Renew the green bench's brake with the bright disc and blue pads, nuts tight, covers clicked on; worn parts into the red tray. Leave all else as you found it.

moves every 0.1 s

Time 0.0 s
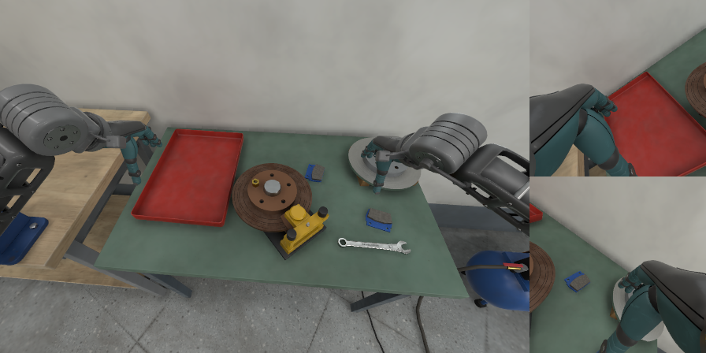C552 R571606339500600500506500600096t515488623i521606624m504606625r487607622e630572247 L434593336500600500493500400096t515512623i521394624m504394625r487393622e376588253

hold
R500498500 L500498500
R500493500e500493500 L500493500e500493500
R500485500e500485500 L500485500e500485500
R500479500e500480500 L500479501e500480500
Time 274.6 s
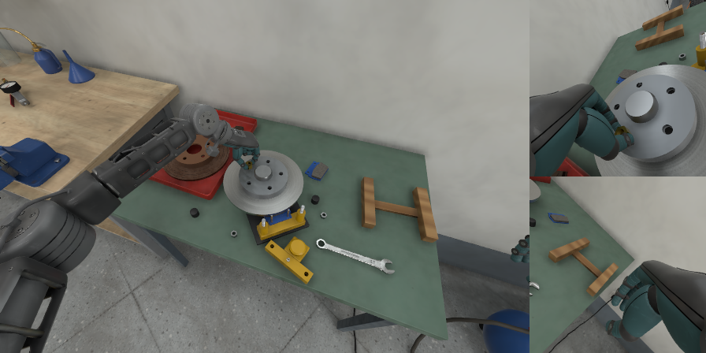C552 R629606280501600500507500600023t515528624i521566625m504567625r487567622e639568167 L490627364500600501409501458003t527463622i515436625m507455562r490457556e415582283

L501500499i510549467
Li510549468
hold
hold
L503500498499495500500
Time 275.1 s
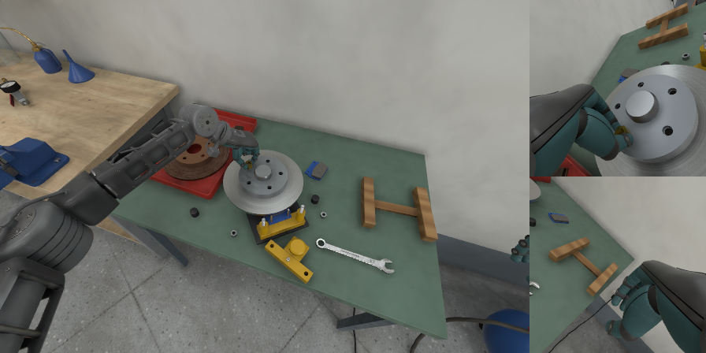C552 R629606280501600500507500600023t515528624i521566625m504567625r487567622e639568167 L490627364500600501411501455003t526463622i515436625m507455562r490457556e415582283

L505500497498488500500t491464480i508546472
L505500497498489500500t495483494i504523492
Lt502500500i500501500
Lt502501499i500497500
Lt502502499i500495500
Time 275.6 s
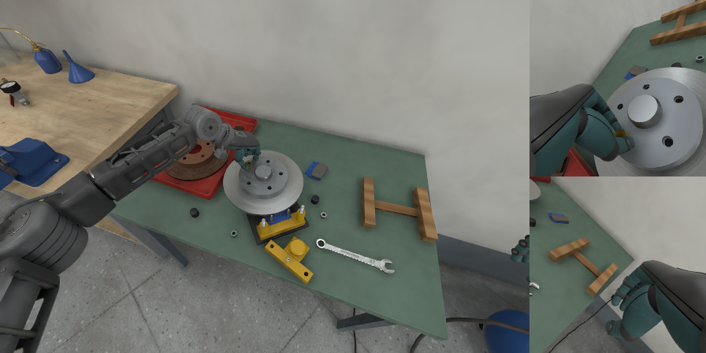C552 R629606280501600500507500600023t515528624i521566625m504567625r487567622e639568167 L492627364501600500417500445007t526467623i515434625m507455562r490457556e413581282

hold
Li500499500
Lt496505501i500501500m500501504r500502504
Lt493506501m500501506r500503506
Lt492505501m499500507r500503507
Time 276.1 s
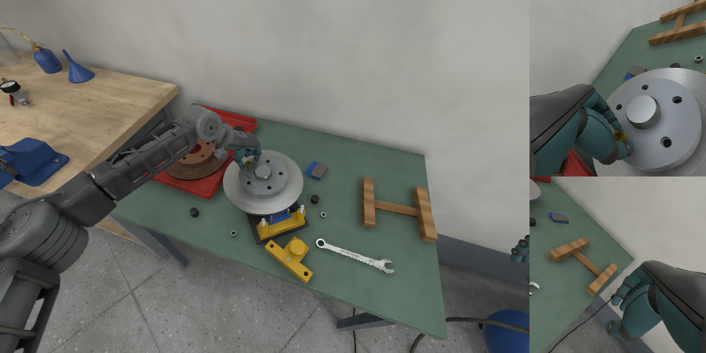C552 R629606280501600500507500600023t515528624i521566625m504567625r487567622e639568167 L492627363501600499416500445013t521472624i515432625m507456567r490459560e413581282

Lt494503501m499500504r500501506
Lt496501500r500500504
L500493500m500500502
L500483500t498500500m500500502r500500501
L500477500m500500502r500500501
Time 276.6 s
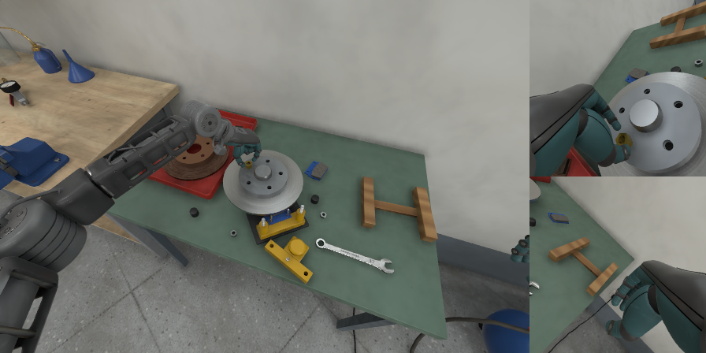C552 R629606280501600500507500600023t515528624i521566625m504567625r487567622e639568167 L492623363500600499416500445014t515474624i515432625m506456571r490460565e413580282

L500477501m500500502
L500484500m500500502
Lm500500502
Lm500500502
hold
hold
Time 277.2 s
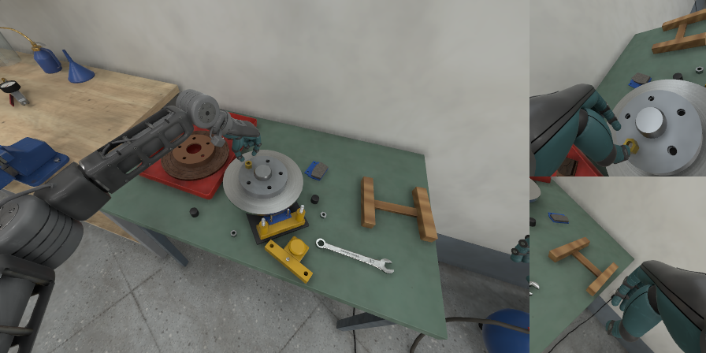C552 R629606280501600500507500600023t515528624i521566625m504567625r487567622e639568167 L492617363500600499417500445014t515474624i515432625m506457574r490460566e413577283

B499495506
B495483518
B490468534
L504501498500500500500 B487456547
B483449554
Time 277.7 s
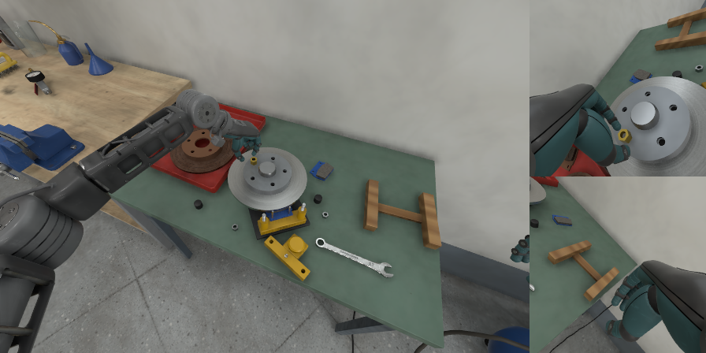C552 R629606280501600500507500600023t515528624i521566625m504567625r487567622e639568167 L492618363500600499417500445014t515474624i515432625m506457574r490460566e413577283

B480449555
B480454551
B483463541
B488476527
B494491512
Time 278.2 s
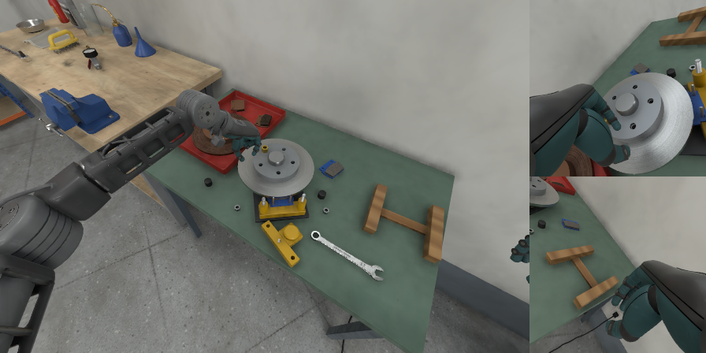C552 R629605280501600500507500600023t515528624i521566625m504567625r487567622e638568167 L492618363500600500417500445014t515474624i515432625m506457574r490460566e413577283

hold
hold
hold
hold
hold
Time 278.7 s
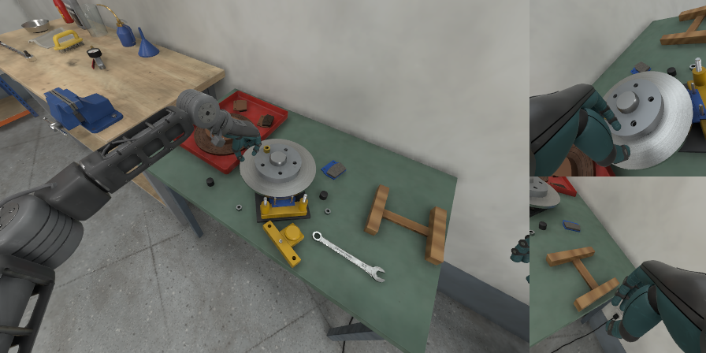C552 R629606280501600500507500600023t515528624i521566625m504567625r487567622e639568167 L492617363500600500417500445014t515474624i515432625m506457574r490460566e413577283

hold
hold
hold
hold
Rt500499500
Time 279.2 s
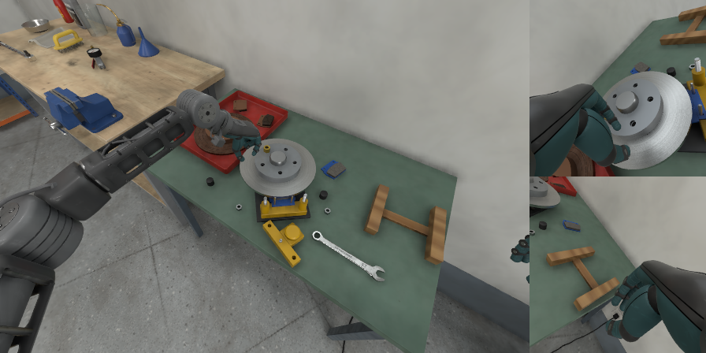C552 R629606280501600500507500600023t515528624i521566625m504567625r487567622e639568167 L492617363500600500417500445014t515474624i515432625m506457574r490460566e413577283

Rt500495501i500506502m500496498r500499500
Rt499484503i498519503m501484486r501488493
Rt500471501i496531500m502479469r502477476
Rt501467498i495531497m502482460r503475457
Rt501476496i496520496m501494467r502488458
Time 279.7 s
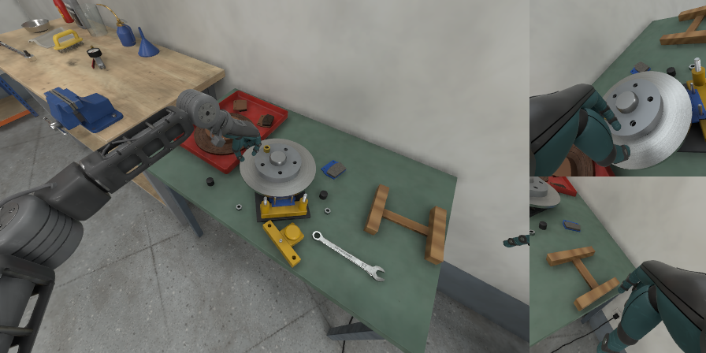C552 R629606280501600500507500600061t515496625i517601625m506543587r490540586e639568167 L492617363500600500417500445014t515474624i515432625m506457574r490460566e413577283

Rm500499482r501496474
Rm500500493r500501489
Rm500500497r500500495
R500501501500499500500t500510502i500495502
R499507506500492500500t500517502i500489502r500500498
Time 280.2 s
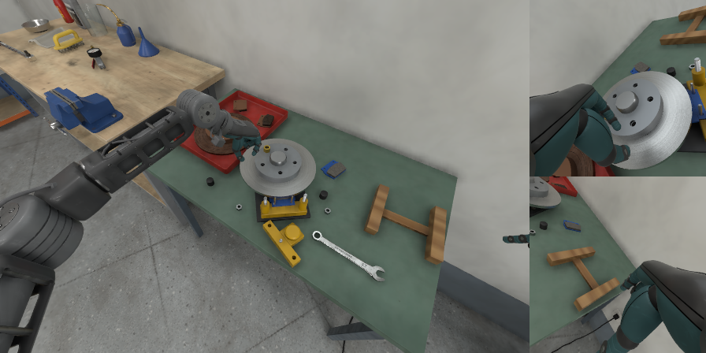C552 R629606281501600501505499600065t515493624i515603625m506544574r490540567e639568167 L492617363500600500417500445014t515474624i515432625m506457574r490460566e413577283

R498514512500484500500i500489501
R497521517500477500500t500511500i500488500
R496525521500473500500t500509499i500490499
R495526522500471500500t500511500i500488500
R495527522500470500500t500505500i500489500
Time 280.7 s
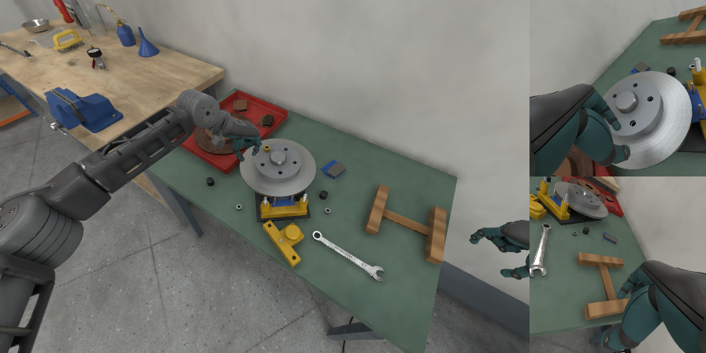C552 R627618291500600500459500591035t515513625i515583625m506544574r490540566e643568178 L492617363500600500417500445014t515474624i515432625m506457574r490460566e413577283

R496527523500470500500t500504500i500494500
R496526523500471500500i500496500
R496526522500471500500t500502500
R496527521500471500500t500502500i500496500
R497525516500478500500t500511498i501488498m500500498r500500498
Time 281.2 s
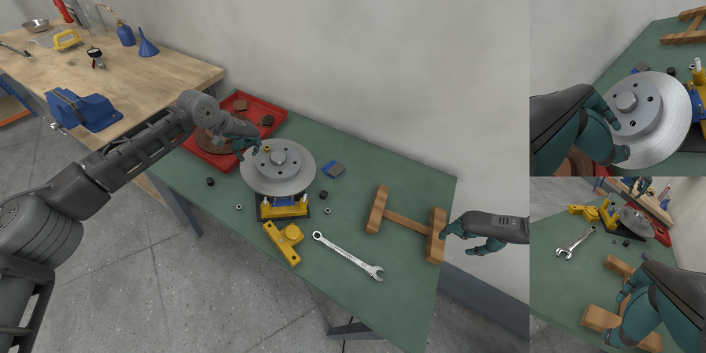C552 R624633303500600500418500557028t515516625i515575625m506543574r490540566e645570202 L492617363500600500417500445014t515474624i515432625m506457574r490460566e413577283

R498522510500486500500t500501500i500501500m501500500r499500500
R499514504m500500501r500500501
Rr500500501
hold
hold
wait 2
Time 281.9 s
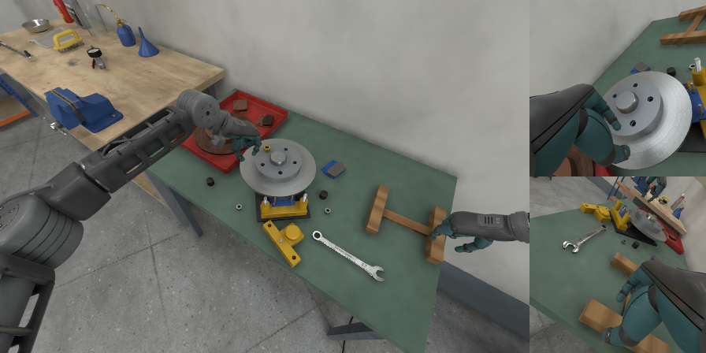C552 R624638305500600500414500550028t515517625i515577625m506543575r490540566e645571208 L492617363500600500417500445014t515474624i515432625m506457574r490460566e413577283

hold
R500499500500499500500
hold
R500500501
hold
R500502500
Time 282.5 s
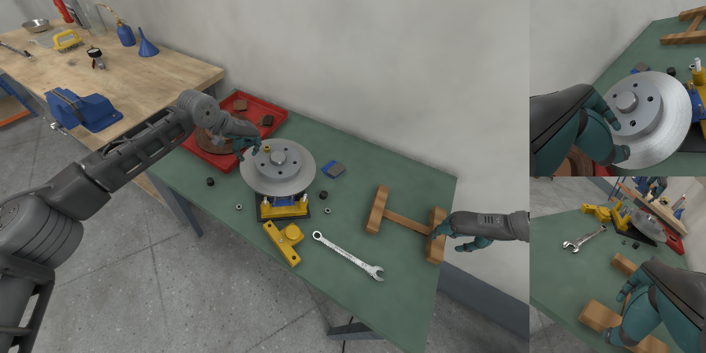C552 R624638305500600500413500550028t515517625i515577625m506543575r490540566e645571209 L492617363500600500417500445014t515474624i515432625m506457574r490460566e413577283

R499510500
R498519501501500500500
R498522501
R499520500
R500512500
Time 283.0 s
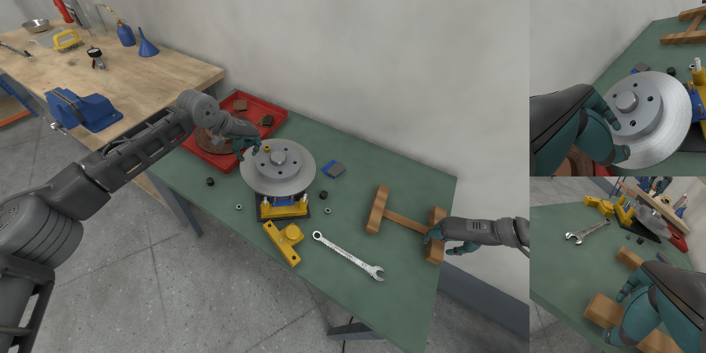C552 R623646305500600501413499550028t515517625i515577625m506543575r490540566e645572211 L492617363500600500417500445014t515474624i515432625m506457574r490460566e413577283

hold
hold
R500500500t500507500i500495500
hold
Rt500506500i500495500
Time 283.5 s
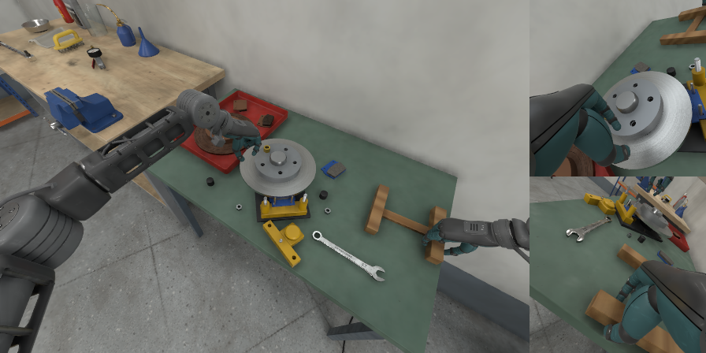C552 R623648305500600501413499550021t515523625i516573625m506543575r490540566e645573211 L492617363500600500417500445014t515474624i515432625m506457574r490460566e413577283

Rt500505500i500495500
Rt500504500
Rt500501500i500495500
Ri499500500
Rt501513497i501487497m500500498r500500499
Rt502527491i503476492m500500497r500500497
Rt503535485i505467486m500500497
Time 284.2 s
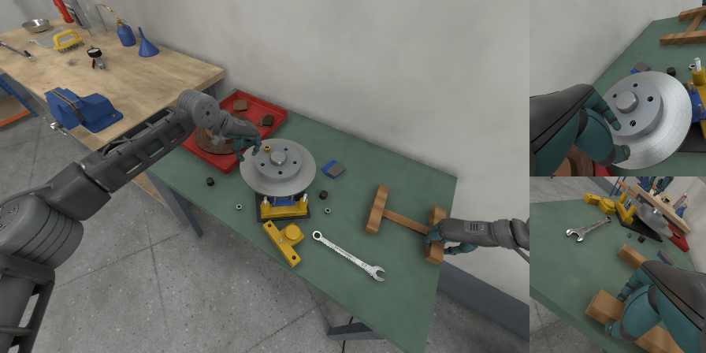C552 R623648305500600501413499550014t515527624i515568625m506543573r490540565e644573211 L492617363500600500417500445014t515474624i515432625m506457574r490460566e413577283

Rt503534486m500500497r500500497
Ri505467486m500500497r500500497
R500500500500499500500m500500497
Rt503533486m500500497r500500497
hold
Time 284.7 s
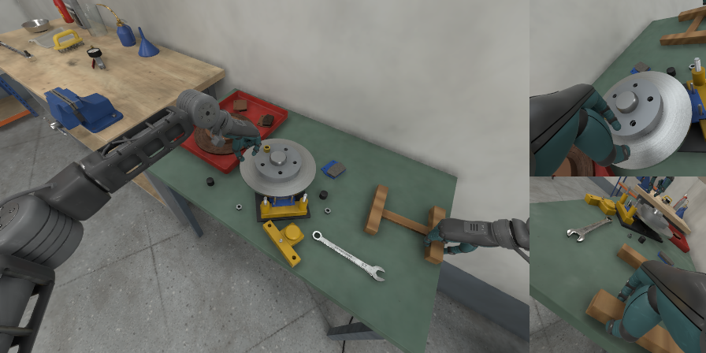C552 R623648305499600501413499549013t515528624i515568625m506544568r490540560e644573211 L492617363500600500417500445014t515474624i515432625m506457574r490460566e413577283

R501500502m500500497r500501497
R506499511
R511499521500501500500m500500497r500501498e497499521
R515499530
R518499535
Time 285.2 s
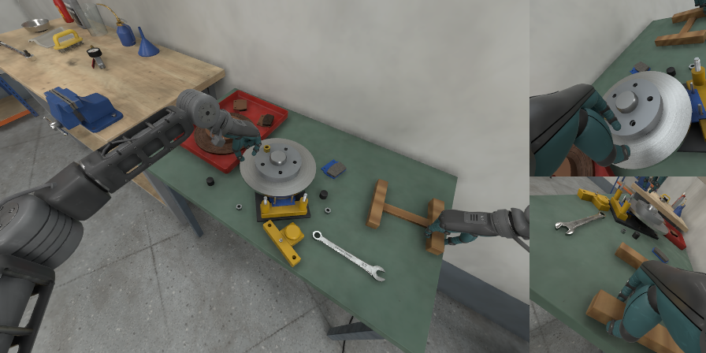C552 R627647313499600501413499550013t514528624i515568625m506544564r490541557e643572219 L492617363500600500417500445014t515474624i515432625m506457574r490460566e413577283

R518500535500501500500i506466486m500501499r500501499
R518499534
R516499530
R513499524t505526491i505474491r500501500
R507499514t501509498i501491498r499500500
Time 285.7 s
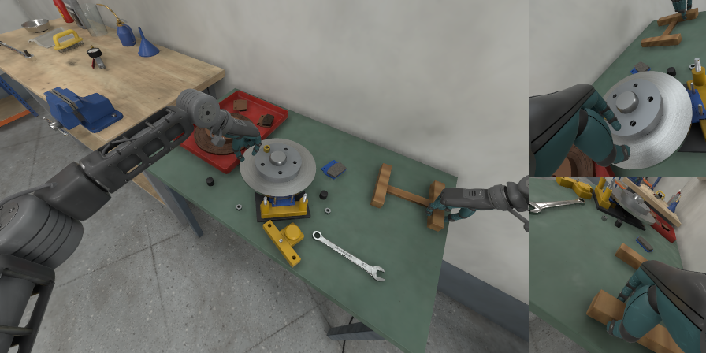C552 R636647330499600501413499550013t514528624i515568625m506545563r490543556e635576239 L492617363500600500417500445014t515474624i515432625m506457574r490460566e413577283

R503500504500501499500t500499500i500501500r500499500
R501500500t499497500i498503500r500499500
Rt500495500i500504500
Rt501489500i500509500m500499505r500499504
Rt501491500i500506500m500498507r500499505
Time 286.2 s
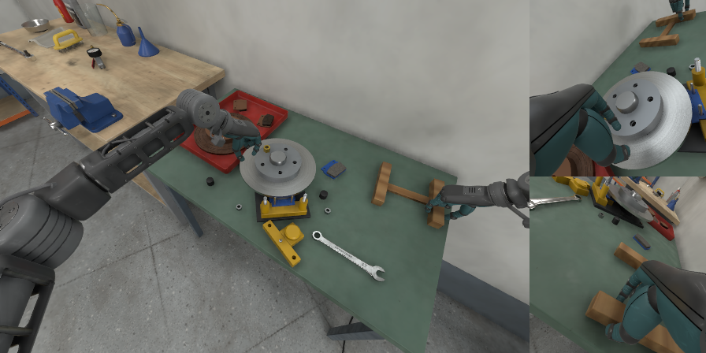C552 R637647331500600501414499551023t514521624i515575625m506544564r490541557e634576240 L492617363500600500417500445014t515474624i515432625m506457574r490460566e413577283

Rt501495500i500502500m500499507r500500507
Rt501500500m500500506r500499506
Rm500501504
hold
Rm500500501r500500501
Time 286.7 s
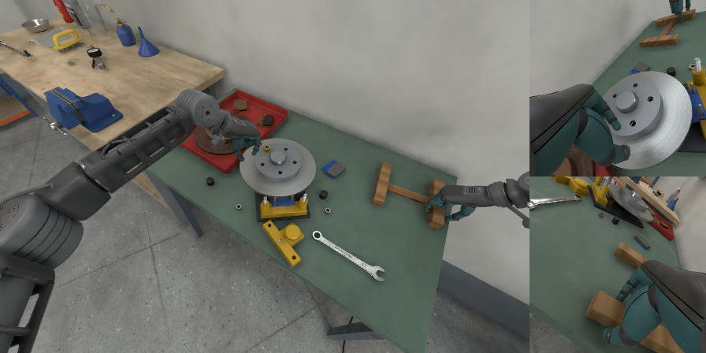C552 R637647331500600501414499551028t515517624i515577626m506543573r490540565e634576240 L492617363500600500417500445014t515474624i515432625m506457574r490460566e413577283

Rm500500501
R500498500
R500489500
R500479500
R500474500
R501477499e503488496
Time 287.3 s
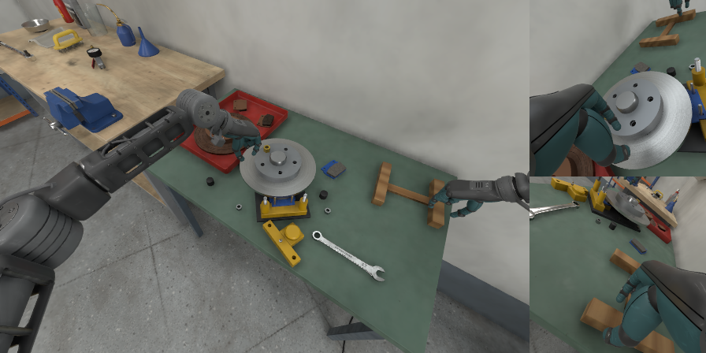C552 R637639331500600501414499551028t515517624i515577626m506543574r490540566e635574238 L492617363500600500417500445014t515474624i515432625m506457574r490460566e413577283

R500486499
hold
R500500500
hold
hold
Rt500497501i501504501m500500505
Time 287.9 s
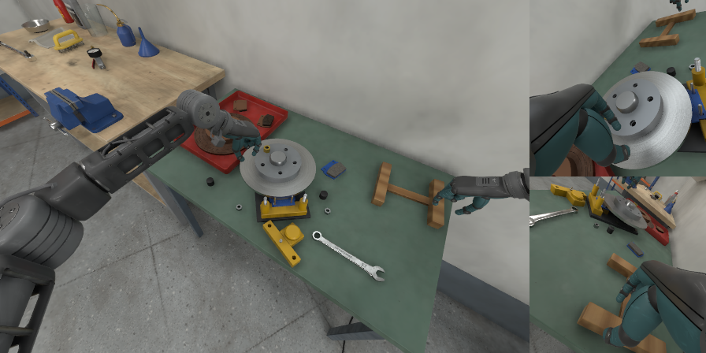C552 R637636331500600501414499551028t515517624i515577626m506543574r490540566e636572238 L492618363500600500417500445014t515474624i515432625m506457574r490460566e413577283

Rt500488501i501513501m499503520
Rt500478500i504519500m498523541
Rt500476498i507522498m498555544
Rt500482497i506514498m500553528
Ri505509498m502539508
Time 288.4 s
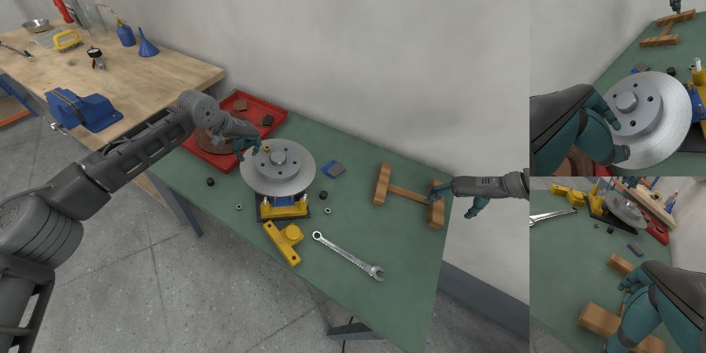C552 R637636331500600501414499551090t515491624i521602625m504590626r490540566e636572238 L492618363500600500417500445014t515474624i515432625m506457574r490460566e413577283

Rm502517500
hold
hold
R487500509500502500500t500504502i500497501m500498500
R474501519500504501500t500518502i500484502m500488500
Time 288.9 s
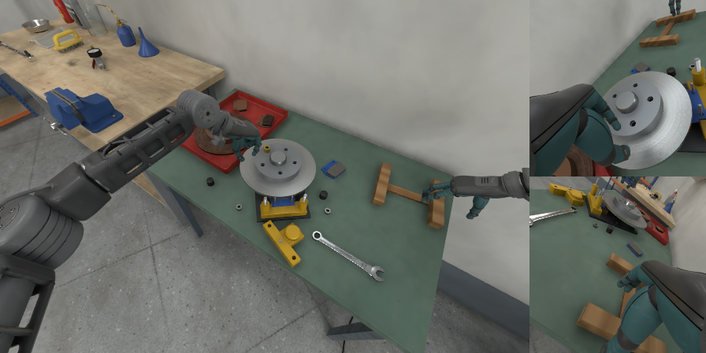C552 R635636332500600501415499552096t515488623i524605624m506606626r490540566e635572238 L492618363500600500417500445014t515474624i515432625m506457574r490460566e413577283

R462502526501505501500i500484501
R457502529501506500500i500488500m500489500
R455502531500506500500t500509500i500491500m500489500e487499519
R454502532501506501500t500505500i500496500m500489500e484497524
R455501532501506501500t500504500i500496500m500495500
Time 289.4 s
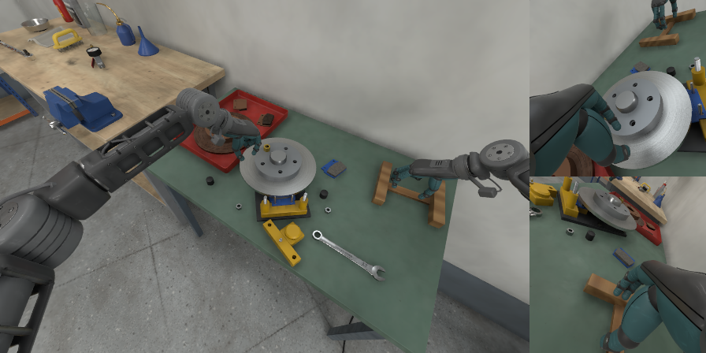C552 R612637348499600501420498561061t515509625i524585626m506587626r490540566e629572248 L492617363500600499417500445014t515474624i515432625m506457574r490460566e413577283

R455501531501506501500t500499500i500501500
R455503531501507501500t501508499i500496500m500497499r500500499
R454501531501507501500t500501500i500498500m500497500r501500500
R454501531501506500500t501512499i499493500m500493499r500500499e471498528
R454502532501506500500t500497500i500500499m500499500r500500501
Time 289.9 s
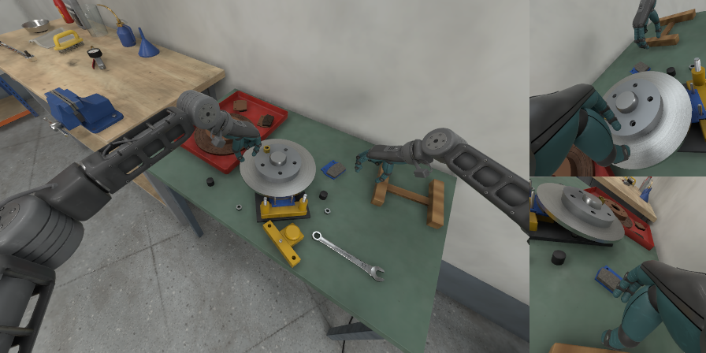C552 R586638365497600502428496570051t515515625i524581626m506581625r490540565e615573262 L492618363500600500417500445014t515474624i515432625m506457574r490460566e413577283

R455501532501507500500i500501500
R457503529501506501500
R466507523501505501500
R477511515
R490508507
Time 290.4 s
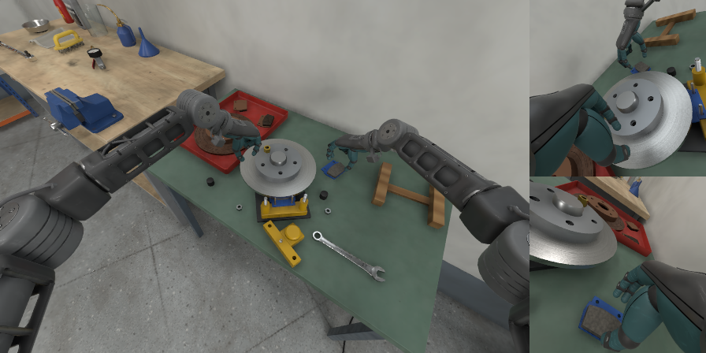C552 R566641378496600503436495576055t515511624i524582626m506582625r490540566e597576273 L492617363500600500417500445014t515474624i515432625m506457574r490460566e413577283

R498503502
hold
R500500500500501500500
R500500500
hold
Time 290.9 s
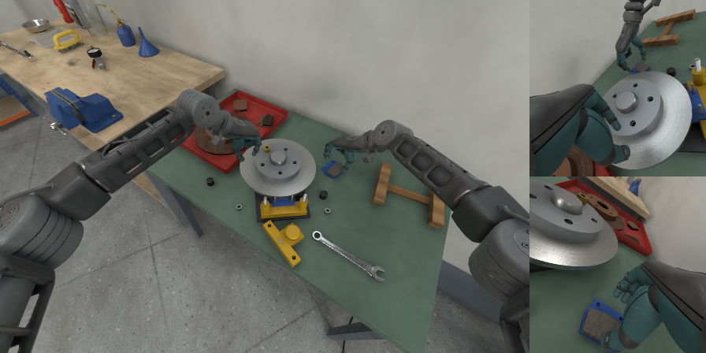C552 R566642379496600504436495577056t515511624i524582626m506582625r490540566e596577273 L492618363500600500417500445014t515474624i515432625m506457574r490460566e413577283

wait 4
R501500500
hold
hold
hold
R500502500
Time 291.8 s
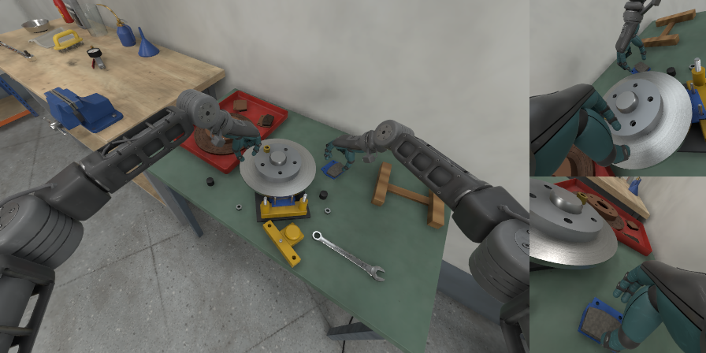C552 R566642379496600504436495577056t515511624i524582626m506582625r490540566e596577273 L492618363500600500417500445014t515474624i515432625m506457574r490460566e413577283

R501504499
R501505499
R502505498
R502505498
R502505498
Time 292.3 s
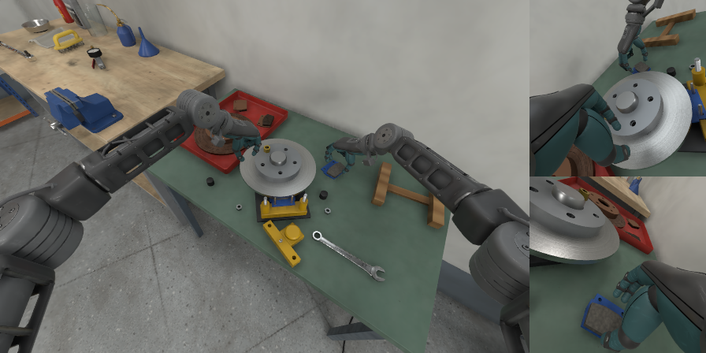C552 R567644378496600504436495577056t515511624i524582626m506582625r490540566e596578273 L492618363500600500417500445014t515474624i515432625m506457574r490460566e413577283

R502505499
R502505499
R501505499
R500505499
R500505499
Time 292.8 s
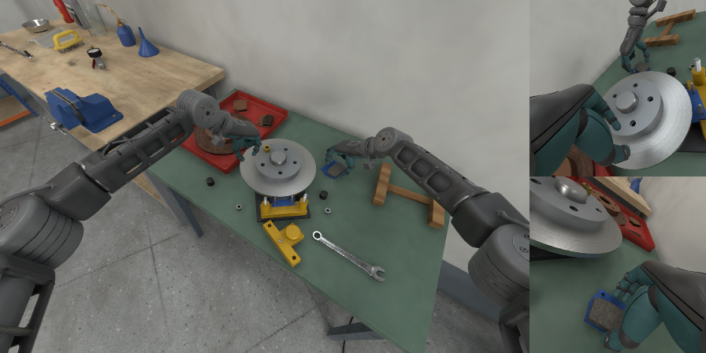C552 R568647378496600504436495577056t515511624i524582626m506582625r490540566e597579273 L492618363500600500417500445014t515474624i515432625m506457574r490460566e413577283

R500506500
R501506500e498501500
R500506500e497498501
R500500500
Re501502499
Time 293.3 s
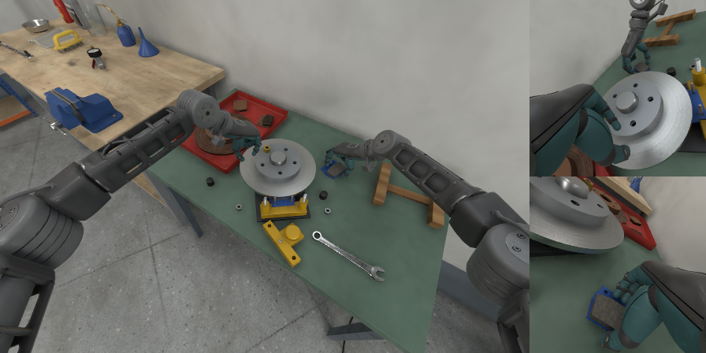C552 R568649378496600504436495577055t515511624i524582626m506582625r490540566e596579273 L492617363500600500417500445014t515474624i515432625m506457574r490460566e413577283

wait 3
Rm501501500
hold
hold
Rt500502500i500499500m500499501
Rt500505500i500496500m500495500
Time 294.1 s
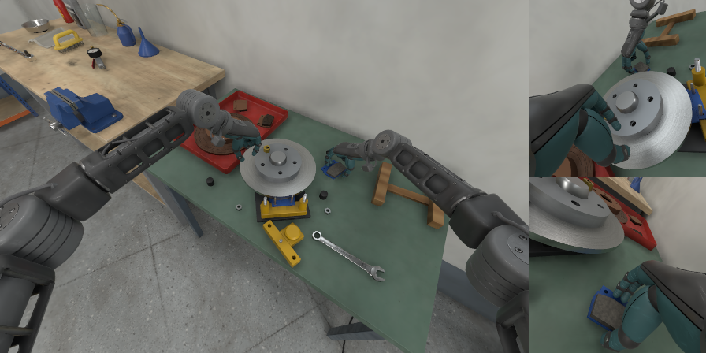C552 R568649378496600504436495577055t515512624i524582626m507582625r490540566e596580273 L492618363500600500417500445014t515474624i515432625m506457574r490460566e413577283

Rt500505500
Rt500505500i500495500m500495500
Rt500504500i500495500m500495500
Rt500504500i500494500m500495500
Rt500504500i500494500m500495500
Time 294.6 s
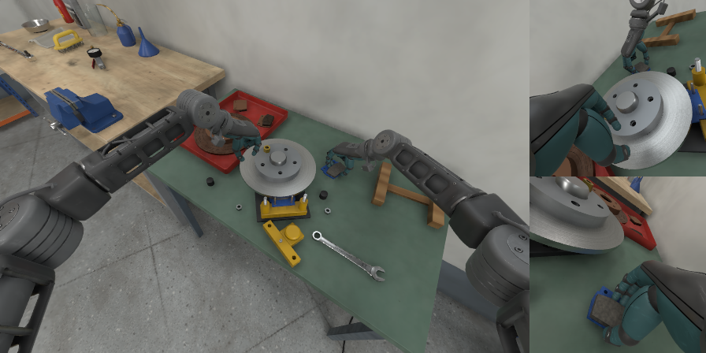C552 R568649378496600504436495577040t515519624i524574626m507574625r490540566e596580273 L492617363500600500417500445014t515474624i515432625m506457574r490460566e413577283

Rt500504500i500494500m500495500
R500501500t499500500i500498500m500499500
Rt500510498i499495498m499496498r500500498
Rt501521495i499491497m499492497r500500497
Rt503527493i499487497m499489496r500500497
Rt503525493r500500497
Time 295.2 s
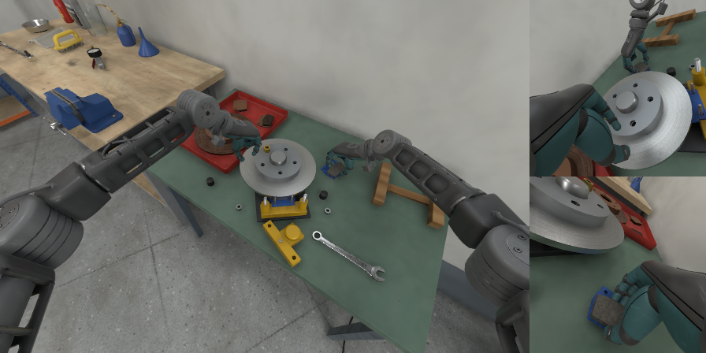C552 R568649378496600504436495577036t515521624i524572625m506572625r490540564e596580273 L492618363500600500417500445014t515474624i515432625m506457574r490460566e413577283

Rt503525493i499486497m500487496r500500497
Rr500500497
Rr500500497
hold
Rt502525493r500501497
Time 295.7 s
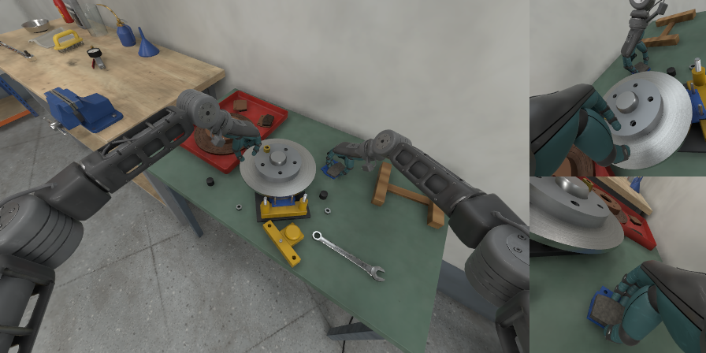C552 R568649378496600504436495577035t515521624i524572625m507572625r490540559e596580273 L492617363500600500417500445014t515474624i515432625m506457574r490460566e413577283

Lt500502501i500497501m500500501
Lt500510502i500487502m499499513
Rr500501499 Lt500524502i504474502m498486535
Lt500532499i504472500m498455547
Lt500527497i506477497m499444535
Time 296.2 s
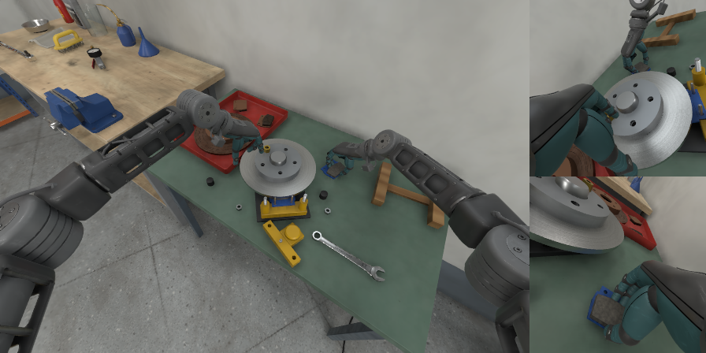C552 R568649378496600504436495577035t515521624i524572625m507572625r490542556e596580273 L492617363500600500417500445071t515502626i519403627m504429620r490460566e413577283

Rm499488496r500501499 Li506487497m502458514
Lm502476501
hold
hold
Lt500501500
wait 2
